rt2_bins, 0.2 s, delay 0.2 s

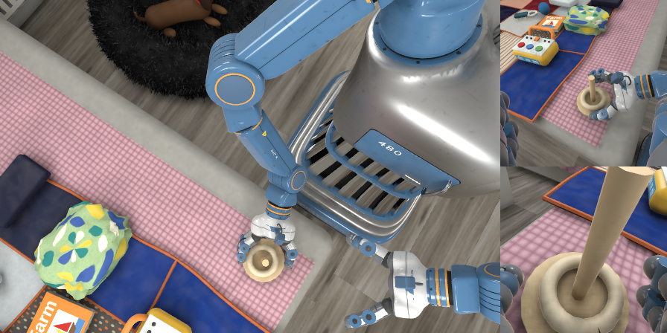R 479 -110 49, 85 30 -43, 39 -91 14, 98, tips 0 -62 116, 15 58 118, -15 59 118. L 416 37 280, 45 -73 -51, -87 -49 -6, 115, tips 0 72 116, 15 -71 117, -15 -71 117. Camera 463 -167 939, -17 -11 -98, -55 83 0

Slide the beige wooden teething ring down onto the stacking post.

0 113 122 155 128 128 128 16 128 127 128 128 130 128 128 130 128 128 128 128 128 128 128 0 128 128 128 128 128 128 128 128 128
